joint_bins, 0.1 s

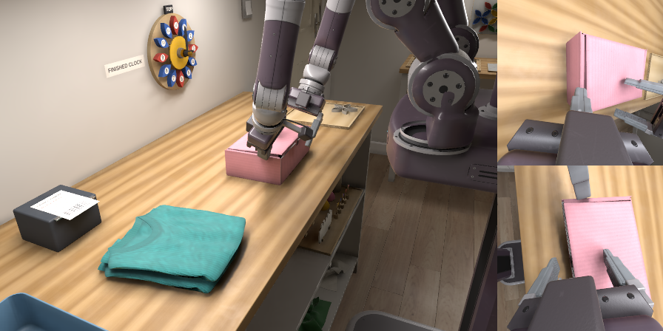R joints -12 21 32 112 -83 -26 3, 406 -18 86, 20 48 -86, 97 3 24, 85. L joints 6 32 14 124 -78 -31 70, 429 117 88, 30 -47 -83, -15 -88 45, 0. Torso joints 731. Base. Camera 46 940 492, 41 -80 -43, -89 -45 -3

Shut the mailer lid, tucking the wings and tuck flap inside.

128 129 130 126 130 128 125 232 128 128 127 128 126 128 130 1 128 128 128 128
